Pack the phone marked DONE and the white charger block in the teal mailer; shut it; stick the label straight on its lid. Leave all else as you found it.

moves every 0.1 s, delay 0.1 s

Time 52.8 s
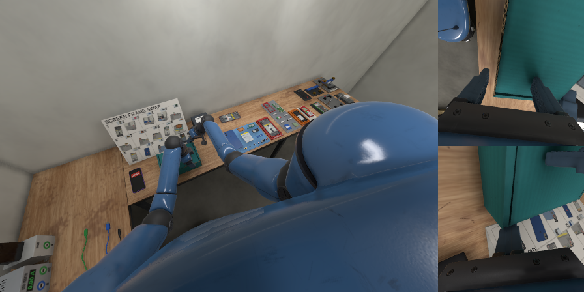C556 R450696388441580495436449442000e518635320 L459691352516598515457493590077e448639264

hold
R505485502 L500490499
R510472504500501501510 L497477498498501499493
R513472505499506503506 L484473499
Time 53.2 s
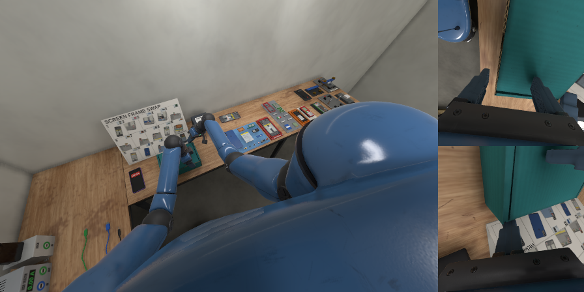C556 R452690389440580496436449442000e519636318 L458687352516598514457494590076e448639264

R513479504498511505507 L470479496499500499484
R512489504498515506500 L460488495
R510497504498517507500 L455495495498500500486
R510500504498517507500 L453497495498500500500
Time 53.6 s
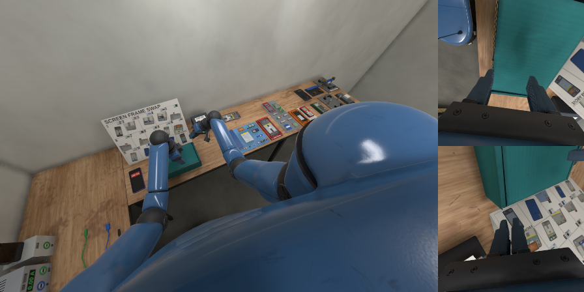C556 R457684391434574507430442458002e525641312 L442681350517598512457496590051e441638265

R509500505498517507507 L452497495499500499491
R510500505498517507500 L453498495499500499500
R511499504499517507503 L453498495499500500491
R511499504499517507500 L453497494499500500500
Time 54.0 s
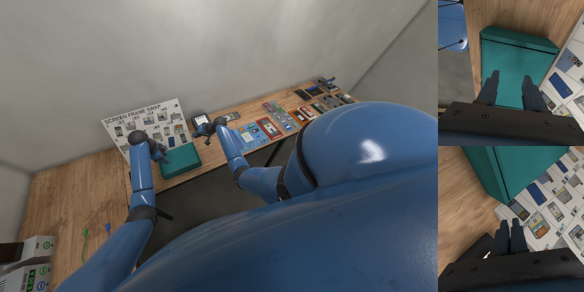C556 R462684393430568523429433478011e529645304 L421680348519598511457498590033e432636266

R511500504498517507500 L454497494498500500495
R511500505498517508500 L462498496
R511500505499517508504 L471498498
R512500505499517507500 L484499498
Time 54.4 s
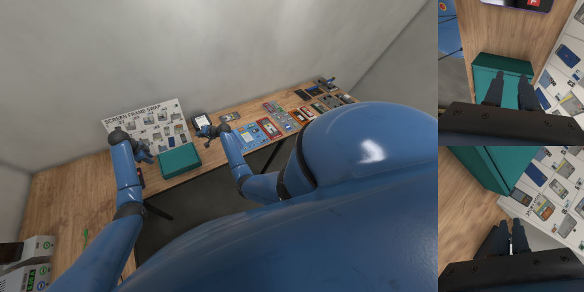C556 R467684395431560539434425498015e532648296 L404679346519598509457500590028e425633268

R512499504498517507500
R512499504498517507500
R512500504498517507505
R512500504498517507500
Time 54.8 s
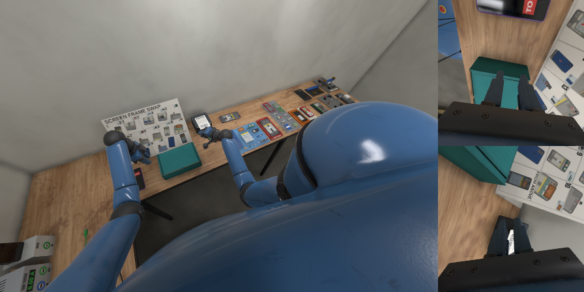C556 R472684397437555555444419517020e534650289 L403679346519598509457500590028e424633268

R512500504499516507500
R512500504499516507500
R513500504498517507504
R513500504498517507500
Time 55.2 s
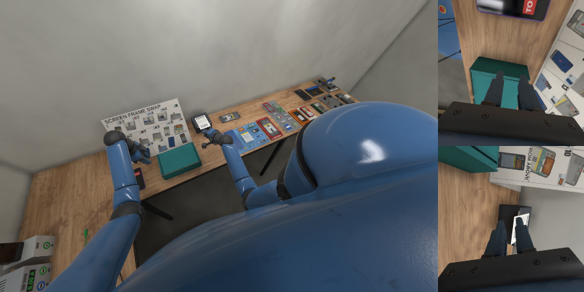C556 R478684399447550568459414531024e536651283 L403679346519598509457500590028e424633268

R513500504498517507500
R512501505498517507500
R510503508499515506500
R502507515499510504500
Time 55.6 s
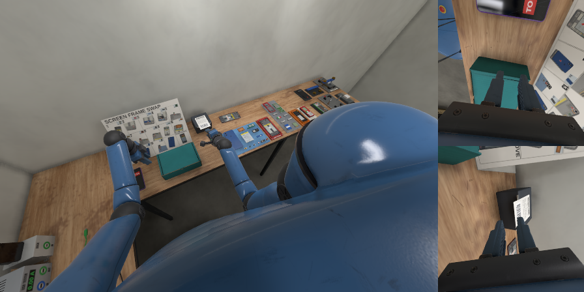C556 R483685401460547579477412541024e536651281 L403679346519598509457500590028e424633268

R494510519499504502503
R494508513500501500500
R498503505
hold
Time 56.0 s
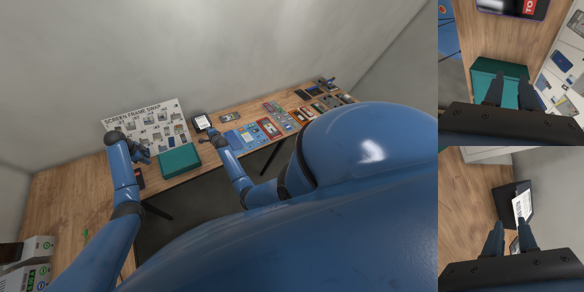C556 R481688407462547580480412542027e534650286 L403679346519598509457500590028e424633268

hold
hold
hold
hold
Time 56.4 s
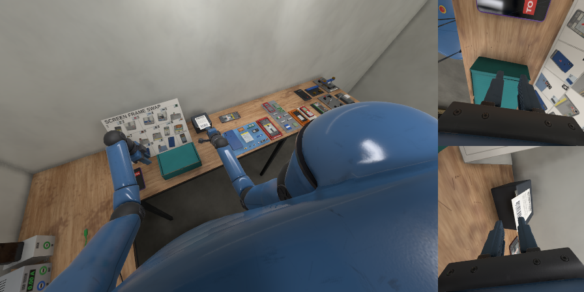C556 R481688407462547580480412542027e534650287 L403679346519598509457500590028e424633268

R497501506
R494501513
R492501516
R492501515
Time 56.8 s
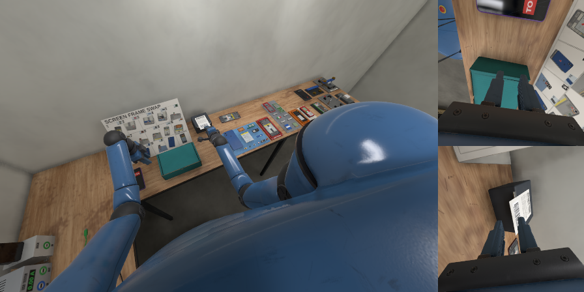C556 R479688411462547580480412542027e531649291 L403679346519598509457500590028e424633268

R493502515
R494501514500500500483
R496497508
R499494502
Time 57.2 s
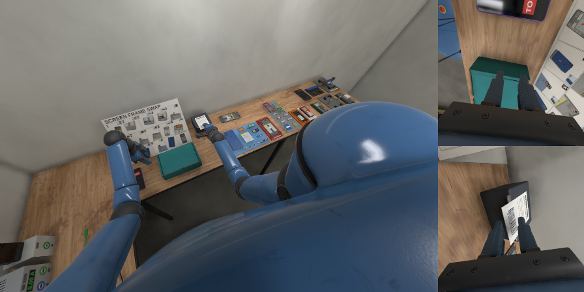C556 R476688417462547580480412542021e529647297 L403679346519598509457500590028e424633268

R500495499
hold
hold
R500500500500500500490
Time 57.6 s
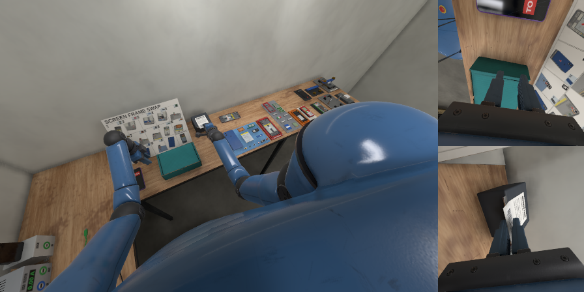C556 R476687417462547580480412542010e529647297 L403679346519598509457500590028e424633268

hold
hold
R501503499
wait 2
R502498496
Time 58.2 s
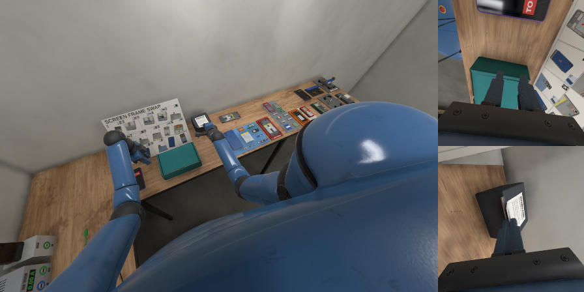C556 R476686417462546580480411541000e529647297 L403679346519598509457500590028e424633268

R504493493
R505486490
R505481490
R505477489
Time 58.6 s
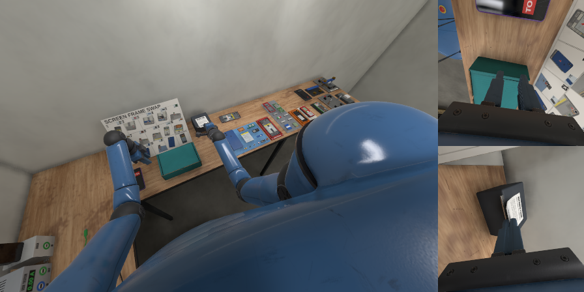C556 R478682414462547580480412542000e531649293 L403679346519598509457500590028e424633268

R505472487
R503472482499500500500
R500475477
R493479466498499499500
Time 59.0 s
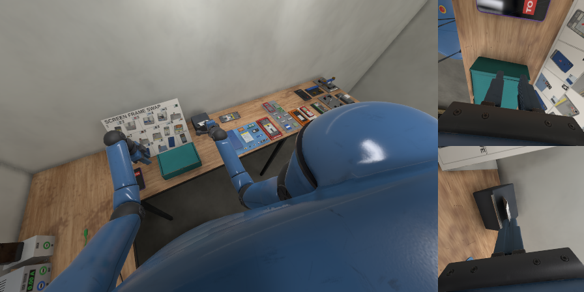C556 R479671407462548579480412543000e533650286 L403679346519598509457500590028e424633268

R487484456497499498500
R481489452497499499500
R476494451498499499500
R471499454
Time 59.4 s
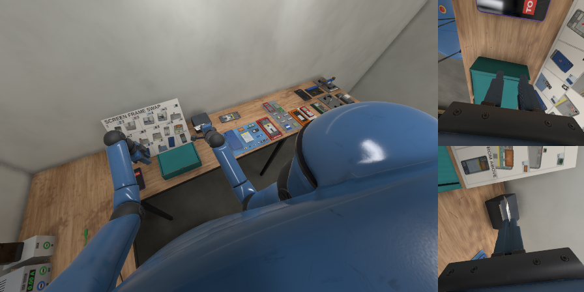C556 R473665388462551577477414546000e537652276 L403679346519598509457500590028e424633268

R467504457
R465507460501500501500
R464508461502500502500
R463509461503500502500
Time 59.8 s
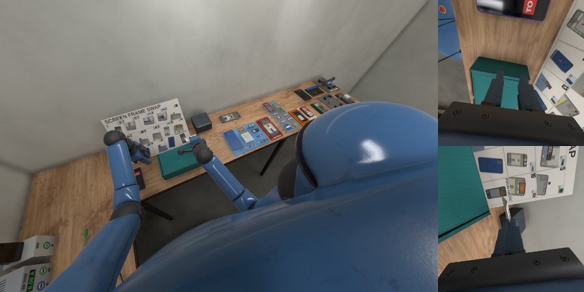C556 R458667369463551578478414545000e539652271 L403679346519598509457500590028e424633268

R464509462
R469507467501501501500
R476505475501501501500
R487504486
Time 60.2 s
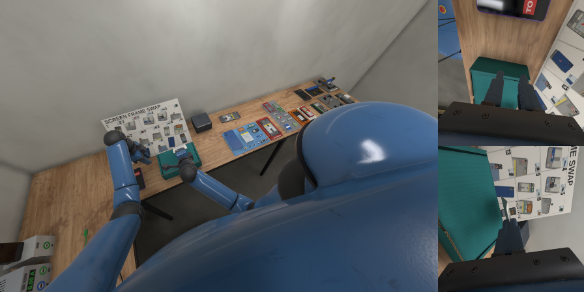C556 R444670354463547580480412543000e537652272 L403679346519598509457500590028e424633268

hold
hold
hold
hold
